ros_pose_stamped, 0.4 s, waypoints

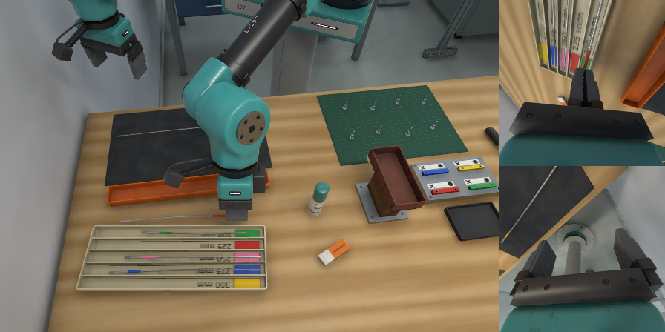R 688 -225 131, 0 0 -100, 0 -100 0, 94. L 892 139 69, 31 12 -94, -87 -35 -33, 3. Camera 1127 255 605, -52 -21 -83, -37 93 0
right_pose: {position: {x: 0.6882, y: -0.2251, z: 0.1309}, orientation: {x: 1.000, y: 0.000, z: 0.000, w: 0.000}}
right_gripper: {position: 0.0940}
left_pose: {position: {x: 0.8923, y: 0.1387, z: 0.0695}, orientation: {x: -0.817, y: 0.551, z: -0.095, w: 0.138}}
left_gripper: {position: 0.0025}

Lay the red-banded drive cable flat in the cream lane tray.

right_pose: {position: {x: 0.6883, y: -0.2253, z: 0.1308}, orientation: {x: 1.000, y: 0.000, z: 0.000, w: 0.000}}
left_pose: {position: {x: 0.9199, y: 0.1584, z: 0.0535}, orientation: {x: -0.805, y: 0.555, z: -0.115, w: 0.173}}
left_gripper: {position: 0.0002}
